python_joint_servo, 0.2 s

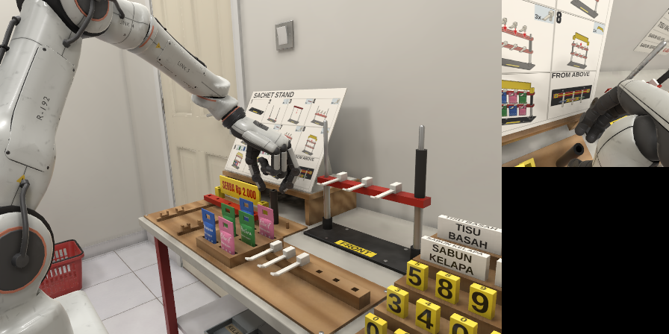R joints -29 24 92 -61 69 83, 677 206 113, 8 6 -99, 64 -77 0, 37, tips 21 37 177, 34 95 178, 9 96 178, -14 57 94, -30 55 85. Torso joints 382. Base. Camera 89 -515 376, 57 79 -22, 80 -60 -7
arm.servo_j([-0.511, 0.418, 1.600, -1.071, 1.207, 1.452])
arm.gripper.move(0.037)
arm.move_thumb(0.021, 0.037, 0.177)
arm.move_index(0.034, 0.095, 0.178)
arm.move_middle(0.009, 0.096, 0.178)
arm.move_ring(-0.014, 0.057, 0.094)
arm.move_little(-0.030, 0.055, 0.085)
torso.move(0.382)
base.move(0.000, 0.000, 0.000)

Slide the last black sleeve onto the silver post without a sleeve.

arm.servo_j([-0.511, 0.436, 1.617, -1.076, 1.176, 1.491])
arm.move_thumb(0.021, 0.038, 0.177)
